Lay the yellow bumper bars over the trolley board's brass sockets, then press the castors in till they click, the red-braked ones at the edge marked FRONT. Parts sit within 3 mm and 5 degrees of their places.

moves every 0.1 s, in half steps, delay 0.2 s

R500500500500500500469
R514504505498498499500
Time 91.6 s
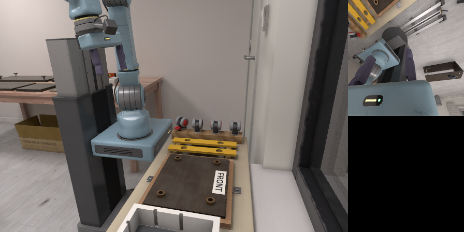C519 R455520391514599495447503415072e452459475

R533512512498496496500
R560522523496492492500
R583530532494490488500
R596534537493488485500
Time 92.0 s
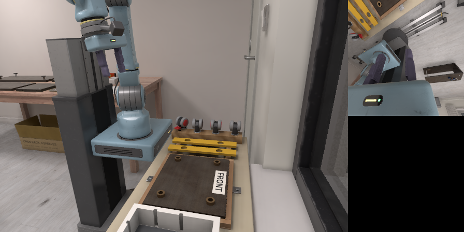C519 R462523394518598494450503414041e452459478

R601536538493488485500
R602536539492486484500
R604536540492486484500
R602534539492488484500
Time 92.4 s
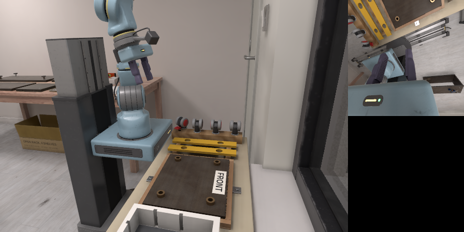C519 R483531402529595490458503409041e453459484

R604536540493488485500
R602534539493486485500
R599534537492486484500
R583528532492490487500
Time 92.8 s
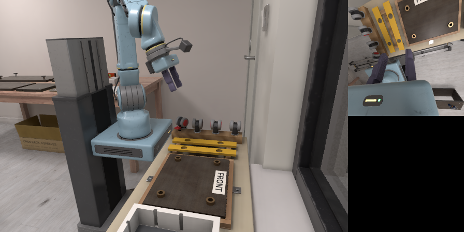C519 R505539410540591488467502405041e455459484

R563522526494492491500
R537514514
R515506503500498497500
R503500500
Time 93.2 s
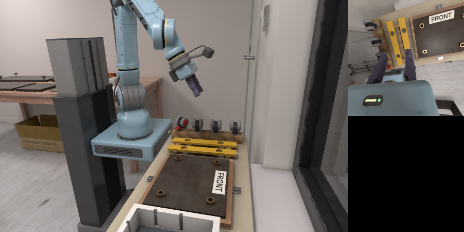C519 R519544416546588487473500404041e457459482

hold
hold
R500502500
R500512500e500514500
R500526500e500528500
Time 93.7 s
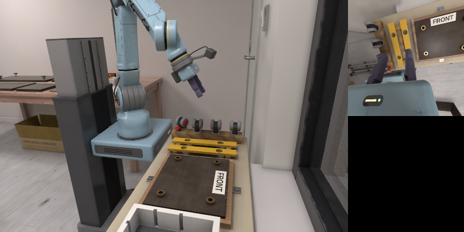C519 R520544416547587487473500404041e457459482

R500538500e500538500
R500548500e502540497
R500552500e502542494
R500546500e501542498
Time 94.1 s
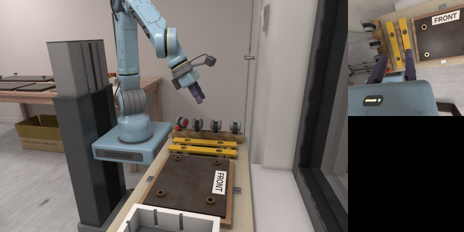C519 R520553416547587487473500404041e457466481

R500540500e500542500
R500540500e500542500
R500540500e500540500
R500538500e499540502
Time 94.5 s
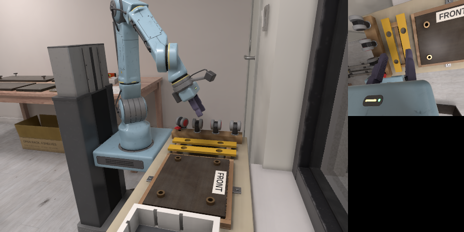C519 R520562416547587487473500404041e457475481

R500540500e500542500
R500540500e500542500
R500540500e500542500
R500540500e500542500
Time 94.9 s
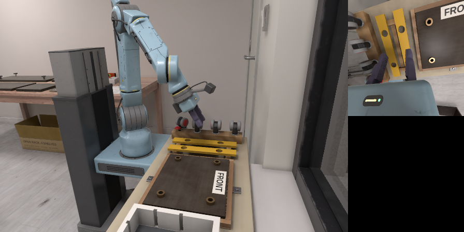C519 R520572416547587487473500404041e457484481

R500542500e500542500
R500540500e499542502
R500530500e498540506
R500516500e498528506
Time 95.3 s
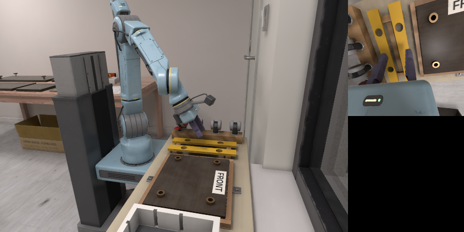C519 R520580416547587487473500404041e457493481

hold
hold
hold
hold
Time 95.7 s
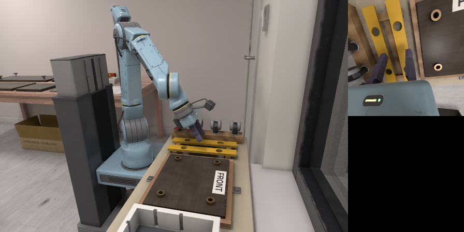C519 R520581416547587487473500404041e457497482

hold
R498516496
R497528493502498501500
R497538493
R498538496
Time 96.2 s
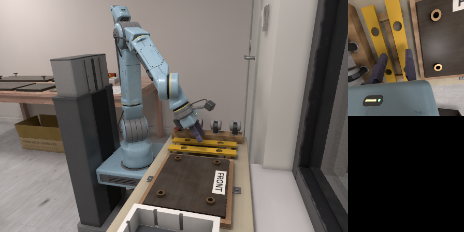C519 R519583415547587487473500404041e458497480

R500536497
R500528500
R500516500
hold
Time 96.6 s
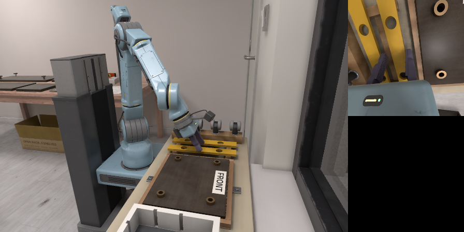C519 R519591414547588488474501403041e459497475

hold
hold
R500500500500500500460
hold
hold
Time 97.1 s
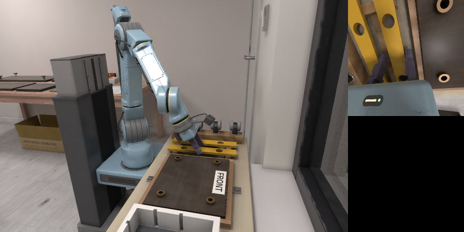C519 R519592414547588488474501403038e459497475

hold
hold
hold
R500494500
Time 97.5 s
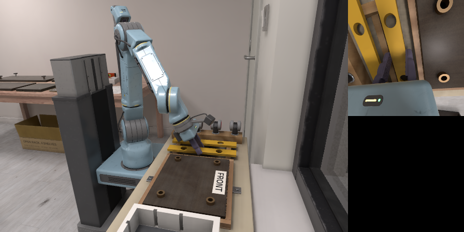C519 R519592414547588488474501403031e459497475

R500482500
R497466490
R493452473
R485456445
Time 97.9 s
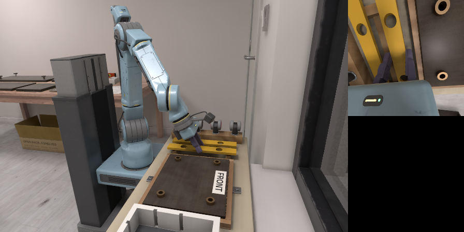C519 R519588414547588488474501403031e459497477

R478472420
R476490406
R474498400
R474502400
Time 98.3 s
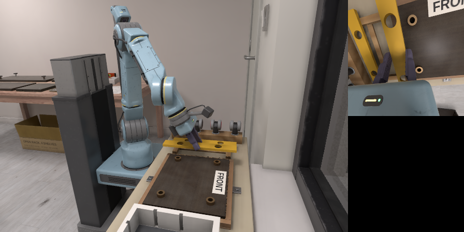C519 R515582399547588488474501403031e460498469

R475500401
R475500401
R474502400
R474502403
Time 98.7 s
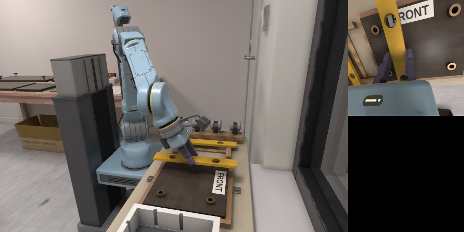C519 R508582374547588489474501403031e462503453

R476504406e496536426
R480512424e494534437
R486520448
R495520472
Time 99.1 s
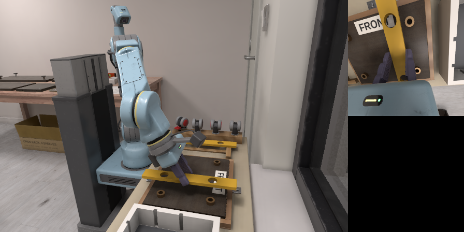C519 R503584356547588489474501403031e461511438

R497514488
R498508499
hold
R500500500
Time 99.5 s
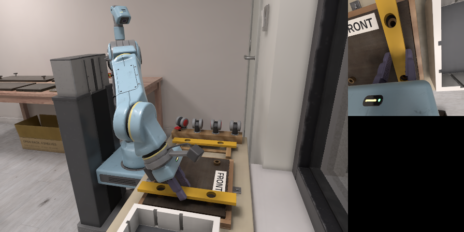C519 R503587354547588488474501403031e461513434

hold
hold
R499502502
R499506502
R498510499
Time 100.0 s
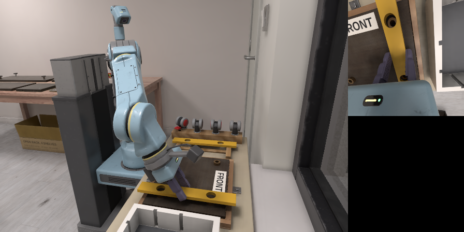C519 R503587354547588488474501403031e461513434

R500512500
R500514500
R500512500
hold
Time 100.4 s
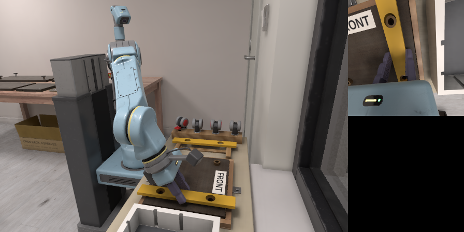C519 R503589354547588488474501403031e461513433

hold
R499504502502500501513
hold
hold
